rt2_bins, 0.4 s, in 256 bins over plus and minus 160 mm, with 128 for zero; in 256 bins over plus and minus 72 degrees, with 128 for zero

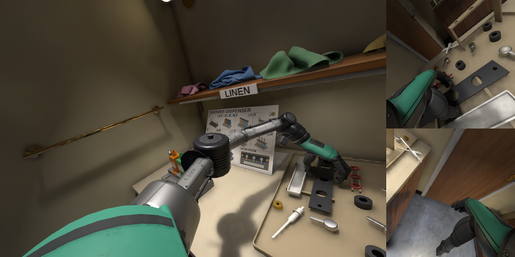R 447 -217 93, 0 0 -100, 100 1 0, 96, tips 15 -12 123, 21 106 124, 4 106 125, -13 107 122, -28 104 102. L 671 341 34, 1 -2 -100, -37 93 -2, 56, tips 15 -11 125, 23 -82 125, 6 -83 125, -10 -40 66, -21 -39 60. Base. Head 67 9. Camera 175 86 440, 32 91 -27, 88 -39 -27

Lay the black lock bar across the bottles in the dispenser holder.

0 128 128 128 128 128 128 0 128 128 128 128 128 128 128 128 128 128 128 128 128 128 128 128 128 122 129 128 128 107 128 128 128 128 128 128 128 128 128 128 128 128 128 128 128 128 128 128 128 128
